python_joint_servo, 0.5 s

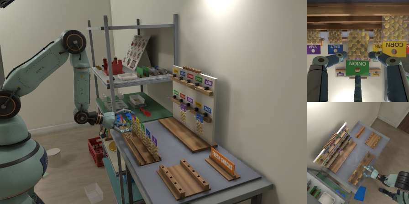R joints -8 43 139 8 -76 -59, 516 38 140, 93 -1 -37, 20 86 47, 74, tips 0 -38 146, 32 20 146, -51 30 147. Torso joints 312. Base. Camera 224 -1073 636, 35 88 -31, 93 -38 -4
arm.servo_j([-0.135, 0.757, 2.430, 0.145, -1.320, -1.033])
arm.gripper.move(0.074)
arm.move_thumb(0.000, -0.038, 0.146)
arm.move_index(0.032, 0.020, 0.146)
arm.move_middle(-0.051, 0.030, 0.147)
torso.move(0.312)
base.move(0.000, 0.000, 0.000)

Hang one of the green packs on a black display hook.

arm.servo_j([-0.197, 0.521, 2.391, 0.231, -1.051, -1.095])
arm.gripper.move(0.059)
arm.move_thumb(0.000, -0.033, 0.145)
arm.move_index(0.027, 0.014, 0.145)
